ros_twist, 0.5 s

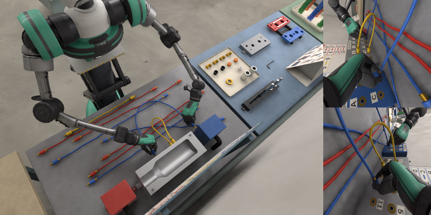R 578 -32 54, 66 -1 -75, 0 100 0, 4, tips 15 34 124, 15 62 125, 7 45 63, -10 43 56, -22 42 51. L 576 244 53, 67 -1 -74, 0 100 -1, 5, tips 17 -32 124, 16 -59 125, 7 -45 62, -10 -43 56, -22 -41 51. Base. Camera 752 -238 1068, -31 35 -89, 60 79 10

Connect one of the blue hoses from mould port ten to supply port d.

right_twist: {linear: {x: 0.011, y: -0.001, z: -0.006}, angular: {x: 0.00, y: 0.06, z: 0.00}}
right_gripper: {position: 0.000}
right_thumb: {thumb_x: 0.000, thumb_y: -0.004, thumb_z: 0.002}
right_index: {index_x: -0.002, index_y: 0.004, index_z: 0.002}
right_middle: {middle_x: 0.000, middle_y: 0.000, middle_z: 0.000}
right_ring: {ring_x: 0.000, ring_y: 0.000, ring_z: 0.000}
right_little: {little_x: 0.000, little_y: 0.000, little_z: 0.000}
left_twist: {linear: {x: 0.010, y: 0.000, z: -0.002}, angular: {x: 0.00, y: 0.06, z: -0.07}}
left_gripper: {position: 0.000}
left_thumb: {thumb_x: -0.003, thumb_y: 0.004, thumb_z: 0.002}
left_index: {index_x: -0.001, index_y: -0.003, index_z: 0.002}
left_middle: {middle_x: 0.000, middle_y: 0.000, middle_z: 0.000}
left_ring: {ring_x: 0.000, ring_y: 0.000, ring_z: 0.000}
left_little: {little_x: 0.000, little_y: 0.000, little_z: 0.000}
cmd_vel: {linear: {x: 0.000, y: 0.000}, angular: {z: 0.000}}
